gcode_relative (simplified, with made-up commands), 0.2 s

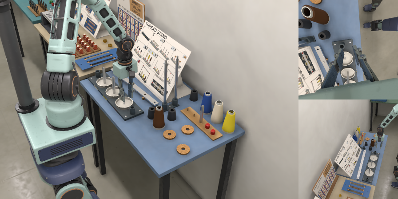R 363 185 144, 0 1 -100, -98 -17 -1, 33. Base. Camera -187 -1024 1151, 38 69 -62, 87 -49 0

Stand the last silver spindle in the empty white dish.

G91 G1 X35.9 Y-27.8 Z4.9 A0.1 B0.0 C14.0 S32.6
